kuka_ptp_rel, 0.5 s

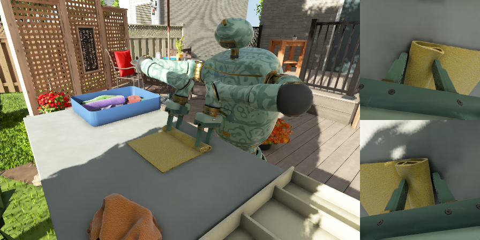R joints 119 27 -101 129 -133 100 157, 454 -76 822, 28 0 -96, -96 -9 -27, 47. L joints 119 34 -101 134 108 -101 44, 447 109 822, 27 1 -96, 96 3 27, 48. Torso joints 151. Base. Camera 975 620 1232, -58 -72 -39, -78 62 1

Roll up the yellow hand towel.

R: PTP_REL {A1 0.46, A2 -0.29, A3 -1.10, A4 0.81, A5 -3.33, A6 0.01, A7 1.52}
R: GRIP(30.8)
L: PTP_REL {A1 0.03, A2 -0.34, A3 -0.83, A4 1.10, A5 -3.61, A6 -0.77, A7 2.18}
L: GRIP(30.6)
